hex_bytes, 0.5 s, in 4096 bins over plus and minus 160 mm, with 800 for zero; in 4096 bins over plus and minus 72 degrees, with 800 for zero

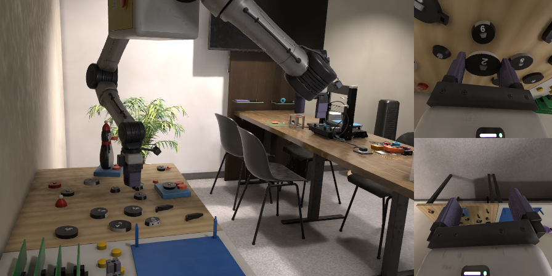R 358 187 1311, 0 100 0, 45 0 -89, 94. L -249 449 1302, 0 100 0, 44 0 -90, 64. Base. Camera 1323, 1 22 98, 100 -4 0

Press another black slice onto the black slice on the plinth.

800800800800800800000E2875779A8007FE8616B9800800800
